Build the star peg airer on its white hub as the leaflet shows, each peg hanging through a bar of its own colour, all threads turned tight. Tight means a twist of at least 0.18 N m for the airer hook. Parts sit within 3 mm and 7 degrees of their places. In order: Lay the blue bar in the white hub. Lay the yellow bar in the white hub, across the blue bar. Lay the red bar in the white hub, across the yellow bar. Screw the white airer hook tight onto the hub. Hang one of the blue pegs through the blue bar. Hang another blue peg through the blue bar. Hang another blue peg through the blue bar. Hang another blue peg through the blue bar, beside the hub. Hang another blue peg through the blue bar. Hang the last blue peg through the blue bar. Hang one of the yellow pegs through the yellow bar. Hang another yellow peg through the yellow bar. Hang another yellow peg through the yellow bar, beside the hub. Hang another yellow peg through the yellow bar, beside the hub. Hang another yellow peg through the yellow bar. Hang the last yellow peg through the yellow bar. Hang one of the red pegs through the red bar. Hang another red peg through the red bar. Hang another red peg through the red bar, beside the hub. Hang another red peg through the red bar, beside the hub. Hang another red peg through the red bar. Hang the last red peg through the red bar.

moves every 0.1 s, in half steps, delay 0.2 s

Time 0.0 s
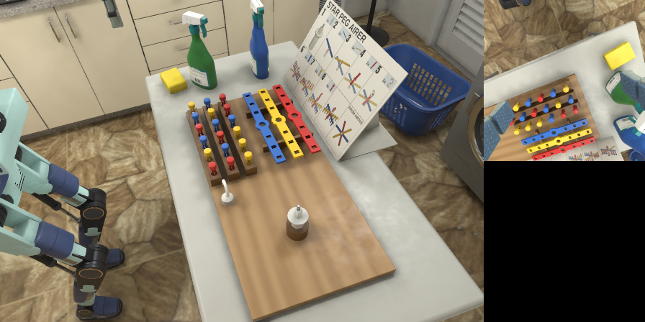C549 R416613474501600500483500599138e333540444

hold
B501499500
B503496500
B505492500
B508488500
B511484500
B514481500
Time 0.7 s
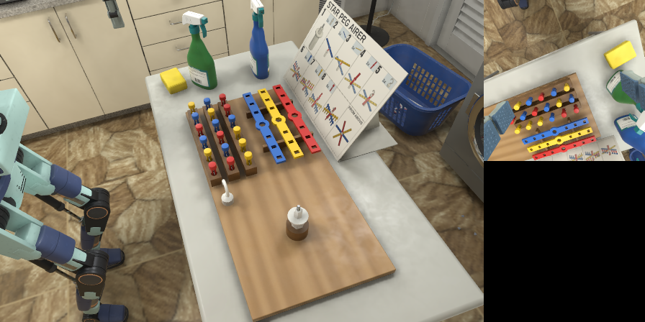C549 R418613472501600500483500599138e336540442

B516477500
B518474500
B520472500
B521470500
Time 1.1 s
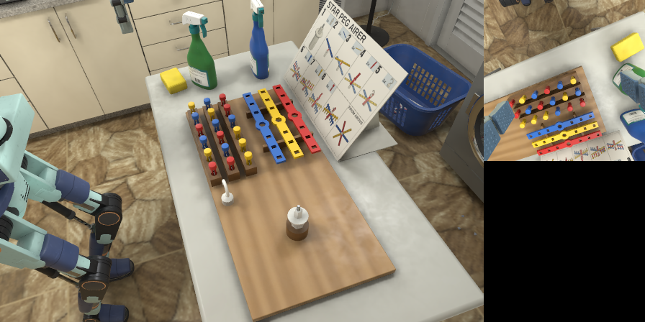C549 R425613465501600500483500599138e342540436

B523467500
B524465500
B525464500
B526463500
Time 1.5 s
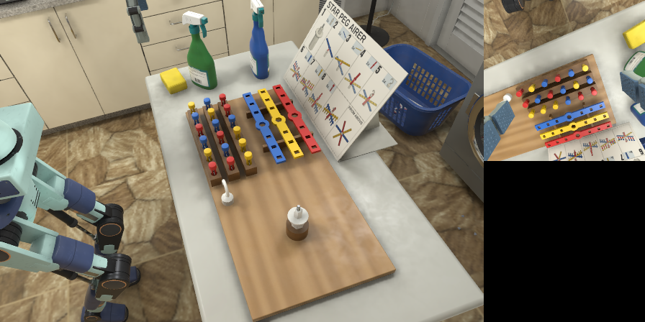C549 R438613452501600500483500599138e357540421

B527462500
B526462500
B526462500
B526463500
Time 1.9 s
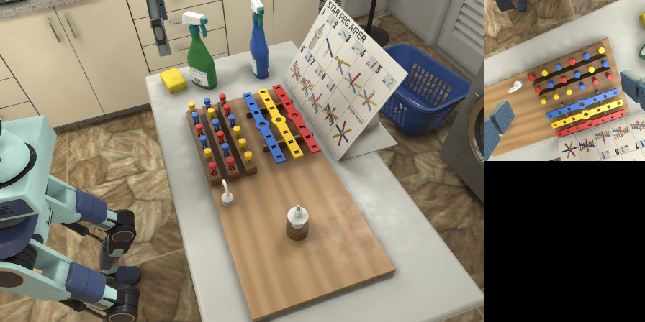C549 R453613437501600500483500599138e371540406

B525464500
B524466500
B523468500
B521470500
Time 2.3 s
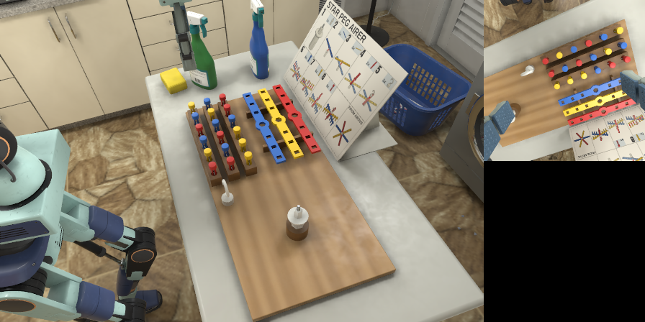C549 R466613423501600500483500599138e385540392

B519472500
B517475500
B515479500
B513482500
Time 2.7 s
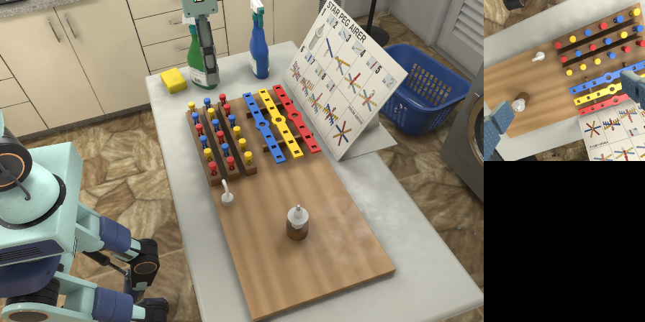C549 R476613413501600500483500599138e393540384

B510485500
B507489500
B505493500
hold
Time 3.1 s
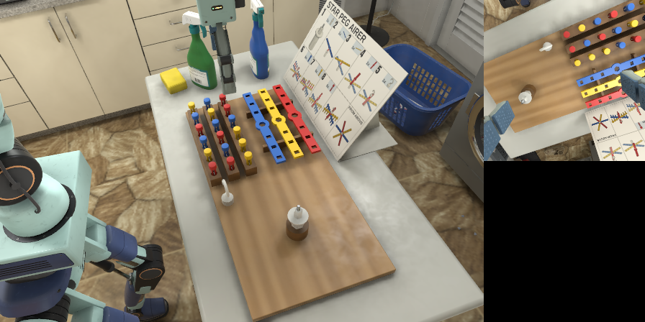C549 R484613405500600500483500599138e401540376

hold
hold
hold
hold
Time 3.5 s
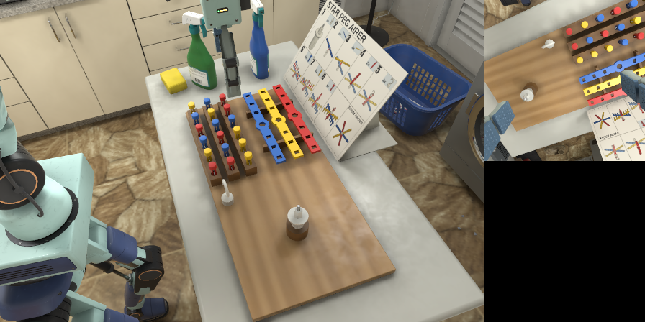C549 R485613405501600500483500599138e402540375

R509512519500512500460
R518526540500526500460
R526550555500534500460
R529570556500540500460
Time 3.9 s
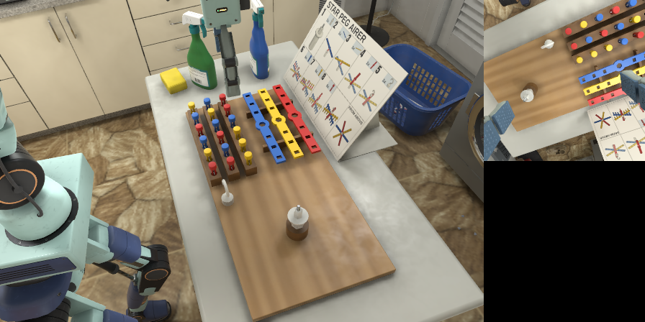C549 R486614407501600500490500599136e404541378

R528578554500546500460
R529580556500550500460
R527580557502550500460
R526580555502552498463
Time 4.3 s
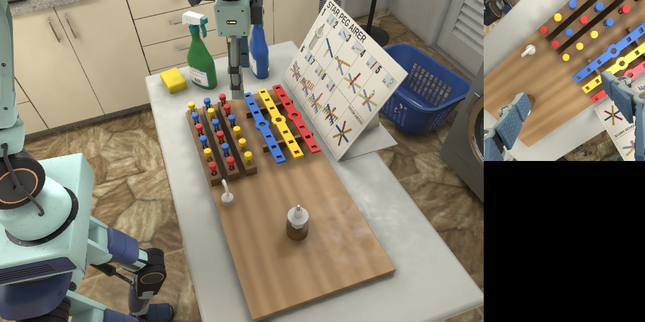C549 R493629419500600499522501598085e413547389

R526580551502552498500
R523584547502552498500
R523588543500552500500
R520590538500550500500
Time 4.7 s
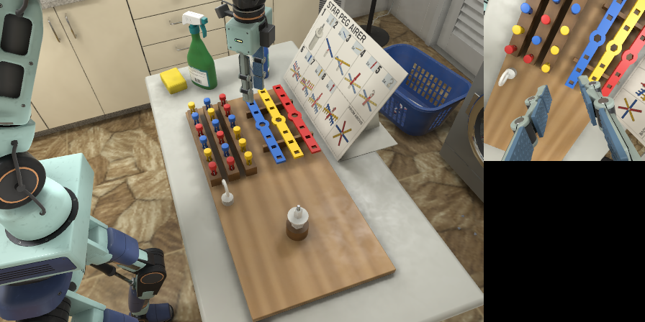C549 R498645430500600499554501584040e419554398

R515594534502548498500
R512596527502548498500e517550546
R509594519502544498500
R508594513500540498500
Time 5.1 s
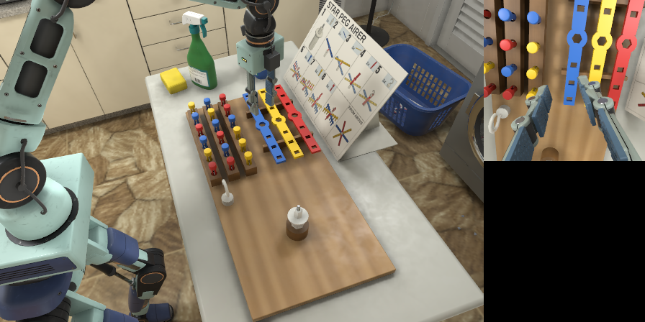C549 R502665439499600499582501557040e426565409

R503578506500528498500
R500558502502516500500
R500530500
hold
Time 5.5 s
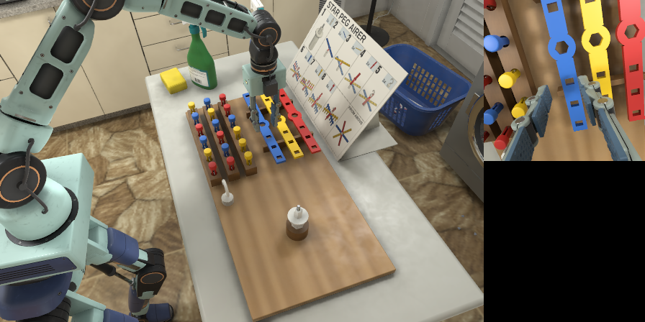C549 R504686442500600499595501530040e430577417

hold
hold
R504514501
R511530504
